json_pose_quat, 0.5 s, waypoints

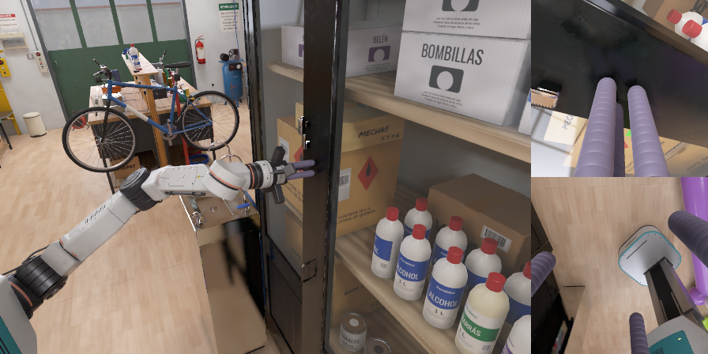R 614 -240 1324, 0 0 -100, 0 -100 0, 116. L 765 599 1486, 63 76 -14, 42 -49 -76, 16. Camera 969 -201 1889, -34 82 -46, 93 36 -5
{"right": {"position": [0.614, -0.240, 1.324], "rotation": [0.001, 1.000, 0.000, 0.000], "gripper": 0.116}, "left": {"position": [0.765, 0.599, 1.486], "rotation": [0.505, -0.755, 0.001, -0.419], "gripper": 0.016}}

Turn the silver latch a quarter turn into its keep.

{"right": {"rotation": [0.000, 1.000, 0.000, 0.000]}, "left": {"position": [0.833, 0.679, 1.486], "rotation": [0.560, -0.702, 0.092, -0.430]}}
